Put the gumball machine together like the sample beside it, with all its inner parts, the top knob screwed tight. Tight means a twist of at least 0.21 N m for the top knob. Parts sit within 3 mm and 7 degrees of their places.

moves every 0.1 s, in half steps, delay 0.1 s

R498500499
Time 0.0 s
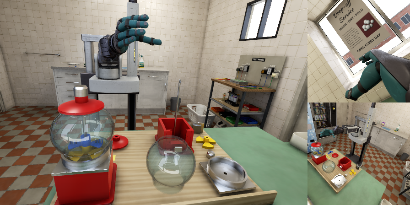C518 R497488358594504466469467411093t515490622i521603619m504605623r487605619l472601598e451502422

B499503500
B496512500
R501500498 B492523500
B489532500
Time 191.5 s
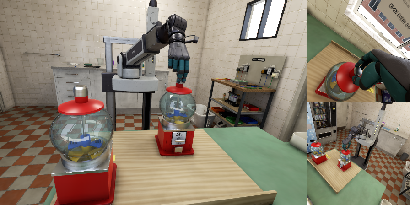C518 R527523395501600502484502401024t515528621i524567623m506567623r492528567l483530558e517479442

R499500497501604503500i498491498r500500497l500501500
R499500497502600501500
R499500497502592501500
R499500497502574501500
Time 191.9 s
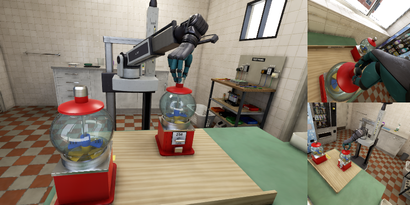C518 R527523395501600500421501439024t515528622i524567623m506567623r492528565l483531557e533479433

R499498497501554503500
R499498497502530501500
hold
hold
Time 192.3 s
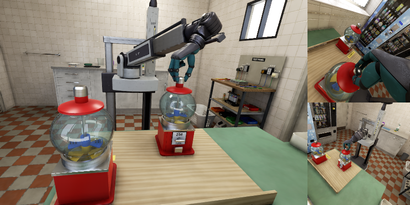C518 R527523395500600500405500469024t514528622i524567623m506567623r492528565l483531557e538478427

R498500499502494501500t503512497i499494499m500492498
R498500499502488501500t501504499i500498500m500497499r500500499
R498500499500472500500t499500500i500501500m500501500r500500501
R499500497501452498500t499500500r499500500
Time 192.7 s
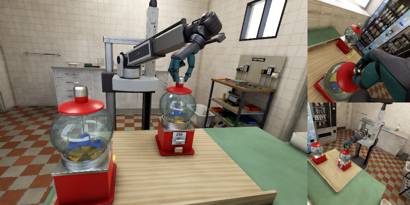C518 R527523395500600501407500462025t515527622i524568623m506568623r492528565l483531557e536479429

R498500499501428498500t499499500m500501500r500500499
R496500498499408497500i500501500r500500499
R496500500498400499500t500497500i500503500m500502500
R496500500498400499500t500496500i500504500m500504500
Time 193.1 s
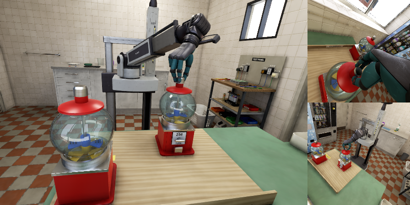C518 R527523395500600502444502417029t514526622i524570623m506570623r492528565l483531557e523479440

R496500498499400497500i500502500
R496500498499400497500r500500503l500500504
R496500498499400497500t500499500m500501499r500501506
R496500498499400497500t501499500l500500508
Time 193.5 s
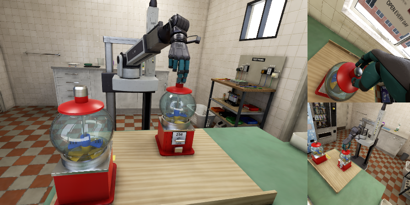C518 R527523395499600502517502401035t514523622i524573623m506574623r492528567l483531559e505480441

R495500497499400497500i500501500l500499507
R496500495501400498500r500501503l500501507
R497500496501404498500r499501503l500501505
R497500496502410496500r499501503l500502504
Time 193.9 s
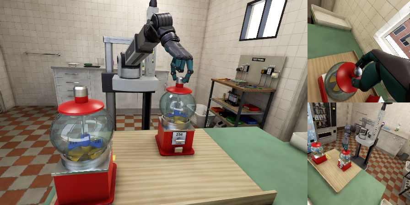C518 R527523395499600501580502440036t515522622i524573623m506574623r492530573l482531567e494479429

R497500496504428497500r499501503
R497500496503448499500r500501503l500501502
R496500498503472499500
R498500499l501500501
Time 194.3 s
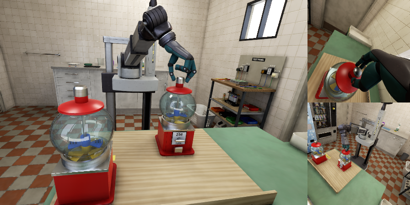C518 R526523394500600501599501484037t515522622i524573623m506574623r491531578l481532570e492479417

hold
R498500499500500500500
hold
Rt500502500i500499500m500499500
Rt500505500i500496500m500496500
hold
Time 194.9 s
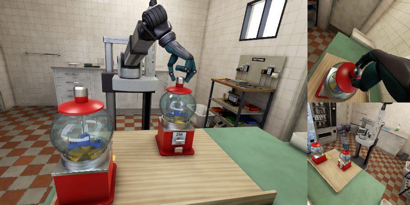C518 R526523394500600502599500486033t515524622i524572623m506573623r491532578l482532570e492479417

Rt500504500i500496500m500496500
Rt500504500i500496500m500496500
Rt500499500i500496500m500496500
Ri499501500m501498500
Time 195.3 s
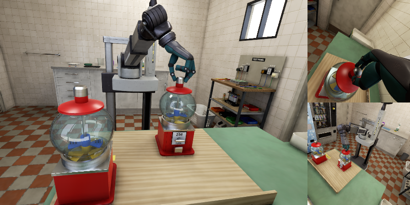C518 R527523394500600502599500486028t515526622i524569623m506568623r491532578l482532570e492479417

Rt500508498i499497499m500498499r500499498
Rt501516496i499493499m500494498r500499496l501500497
Rt502521493i499489498m500491497l502499496
R498500499500504500500t502519494m500491497r500499496l502499496
R498500499500522500500t502519493i498489497m500489496r500499496l501499496
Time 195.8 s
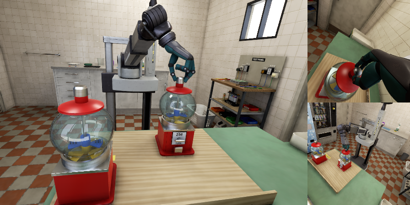C518 R526523394500600502599501485024t515529622i524568623m506568623r492531575l483531566e492479417

R498500499500546500500r500499496l501499496
R498500499500572500500r500499496l501499496
R498500499500592500500r500499496l501500496
R498500499500600500500r500499496
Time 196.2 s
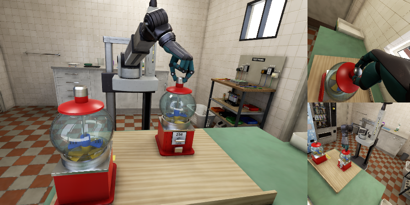C518 R526523395500600503579501438024t515528622i524567623m507567622r492529570l484530561e494479430

R498500499500602500500r500499496l500500498
R500500500499602502500m499490497r500499496l500500498
R500500500499602502500
R498500499499602502500t503519493r500500497l500501499
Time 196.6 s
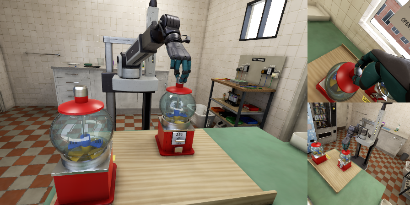C518 R527523395501600502513502401024t514529622i524567623m506567623r492528567l483530558e508480442

R498500499499602502500
R499500497501602503500
R499500497502602501500r500501497
R499500497502598501500
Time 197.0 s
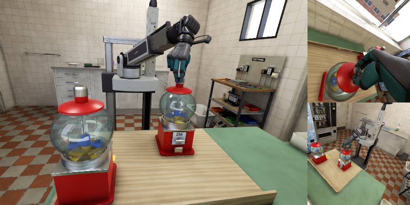C518 R527523395502600501440501420023t515529622i524568623m506567623r492528565l483531557e526479439

R499500497501590503500
R499500497501574503500
R499500497502552501500
R498500499502528501500
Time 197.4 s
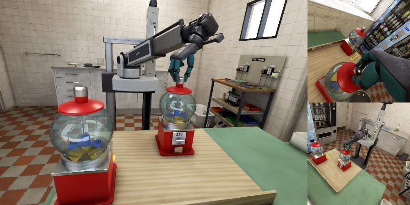C518 R527523395500600499407500463023t515529622i524567623m506567623r492529564l483531557e537479429

hold
hold
R498500499503496499500t502515496i499492499m500493498
R498500499503488499500t501505499i500497500m500497499r500500499
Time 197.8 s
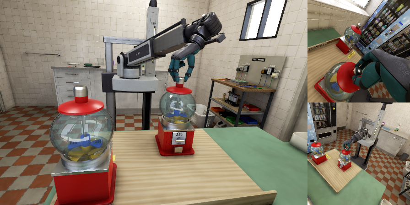C518 R527523395500600500406500466024t515529622i524568623m506567623r492529564l483531557e537479428

R498500499500470500500t500499500i500500499m500501500r500500501l500500501
R498500499500452500500i500500499r499500500l499500500
R496500498501428498500t499499500i500501500m500501500r500500499l500500499
R496500498499408497500m500501500r500500499l501500500
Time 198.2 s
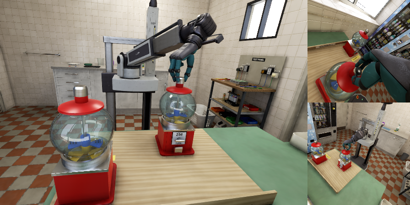C518 R527523395500600502425501434028t516527622i524570622m506569623r492529564l482531556e531479435

R496500498498400499500t499497499i500503500m500502499l501500500
R496500498498400499500t499496500i500503500m500503500
R496500498499400497500t500497500
R496500498499398497500t500498500m500502500r500500503l500500502
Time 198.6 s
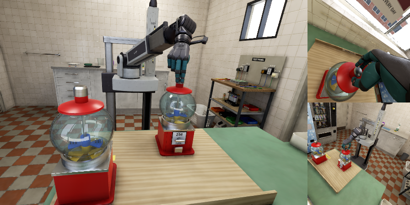C518 R527523395500600502500502400034t515523622i524573623m506572623r492529564l483531556e513480442

R496500498499398497500r500499506l500500509
R496500498499400497500t500499500r499501509l500499509
R497500496499400497500m501501500l500501508
R497500496501400498500l500501505
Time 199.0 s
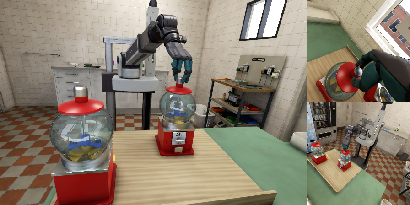C518 R527523395499600501570502428036t515522622i524573623m506573623r492530574l482531566e498480436

R497498496501404498500r500501503l500502505
R497498496502410496500i499501500r500501503l500501502
R497500496502426496500l500501502
R497500496503448499500r500501501l500501502
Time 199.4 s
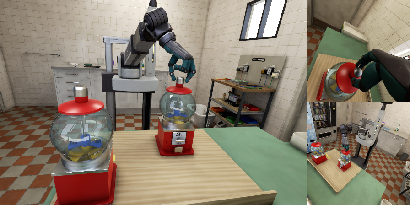C518 R527523395500600501597500477036t515522622i524573623m507574623r492531577l482532568e492479420

R496500498503472499500
hold
hold
hold
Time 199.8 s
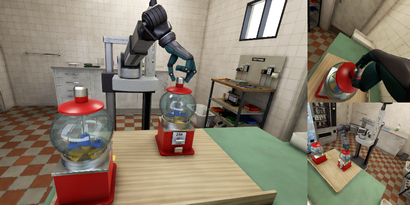C518 R526523395500600502599500489036t515522622i523574623m507574623r492532578l482533570e492479416

Rt500503500i500498500m500497500
Rt500505500i500496500m500495500
hold
Rt500504500i500496500m500495500
Rt500504500i500496500m500495500
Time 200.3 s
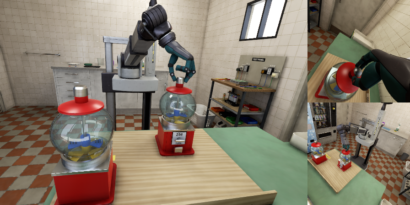C518 R526523395500600502599500489027t515527622i523569623m507568623r492532578l482533570e492479416

Rt500499500i500496500m499500500
Rt500504499i500499500m500498499
Rt501512496i500496499m500494497r500499496l501499498
Rt502514496i499495499m500493498l501499496
Ri499494499r500499496l502499496
R498500499500512500500t501513496i499494499m499492498r500499496l502500496
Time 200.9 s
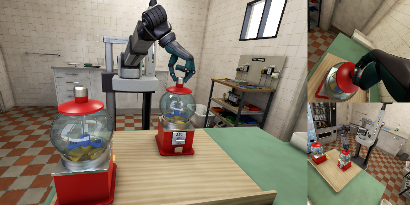C518 R526523394500600502599500488025t515528621i524568623m506568623r492531574l483531566e492479416

R499500497500534500500r500499496l502500496
R498500499499562502500r500499496l501499496
R498500499499586502500m500493498r500499496l500499496
R498500499500598500500t501514496i499493499r500499496l500499496
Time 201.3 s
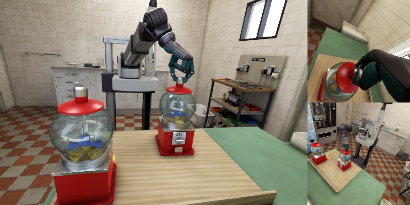C518 R527523395500600502580501440024t515528621i524568623m506567623r492529570l483530560e493479428

R500500500500602500500t502516495i499492498m500492497r500499496
R500500500499604502500t502518494i499491498m500491496r500499496l500500498
R498500499499604502500t503519494m500490496r500500496
R498500499499604502500l500501499
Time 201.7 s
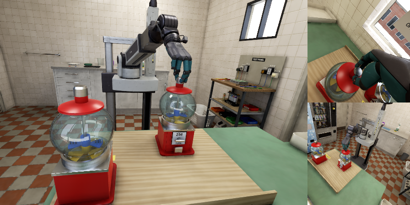C518 R527523395501600502523502403024t514528621i524567623m506567623r492528566l483530557e505480441

R500500500499604502500t503518494r500500497
R501500498501604503500
R499500497501604503500
R499500497501602503500
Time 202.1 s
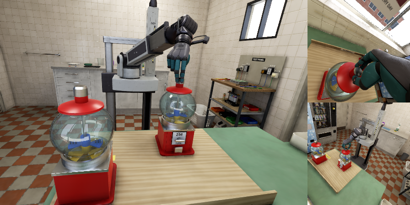C518 R527523395501600501447501415024t515529622i524568623m506567623r492528564l483531556e524479440

R499500497502598501500
R499500497502586501500
R499500497501566503500
R498500499504540502500
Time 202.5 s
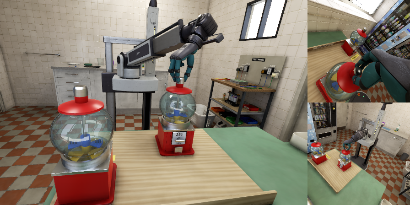C518 R527523395500600499407500462024t514529622i524567623m506568623r492528564l483531556e537479429

R498500499504518502500
hold
hold
R498500499501496498500t503514496i498493499m500492498
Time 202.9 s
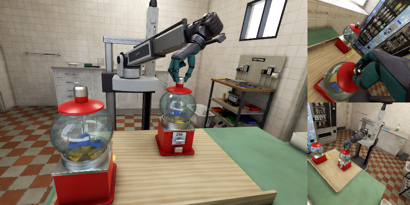C518 R527523395499600500405500470024t514529622i524568623m506568623r492528564l483531556e538479426

R498500499501488498500t501505499i499498500m500497500
R498500499500468500500t500499500i501500500m500501500r500500499
R498500499500448500500i501500500r500499500
R496500498501424498500t499499500i500501500r499500500
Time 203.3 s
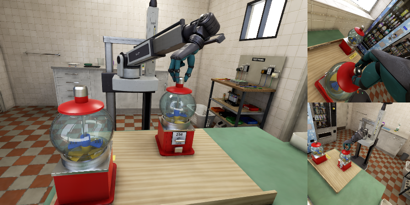C518 R527523395500600501414500448027t515527622i525569623m506570623r492528564l483531556e535479432

R496500498501404498500t499499500m500501500r500501500
R496500500498398499500t499497500i500503500m500502500r500501500
R496500500498404499500t499496500i500504500m500504500
R496498498499422497500i500502500
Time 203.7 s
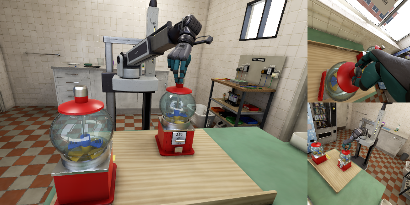C518 R527523395499600502471502404032t514524622i525572623m506572623r492529565l483531557e519480442

R497498496499446497500t500498500r500500504l499501504
R496500498499472497500t501499500i499500500r499501507l500500508
Rt501499500r499501505l500500510
Ri500501500r499502507l500500505
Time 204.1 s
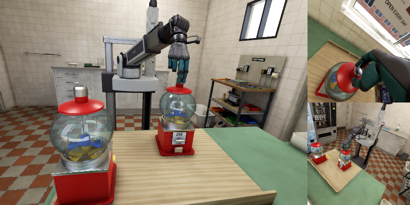C518 R527523395500600501496501400036t515522622i524573623m506574623r492529571l482531564e512480443

R499500497500500500500i500501500r500502506l500501504
Rt500502500i500496500m500498500r500501505l500501506
Rt500505500i500492500m500494500l500501505
hold
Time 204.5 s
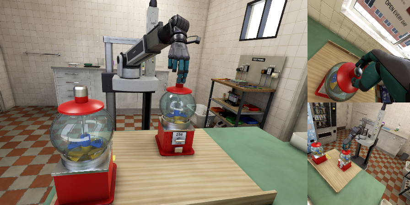C518 R527523395500600501496501400031t515524622i524569623m506571623r492531578l482532570e512480443

Rt500504500i500492499m500494500
Rt500504500i500498499m500499499
Rt501506498i499494499m500496498r500500499
Rt502519493i498487497m500489496r500499497l501500497
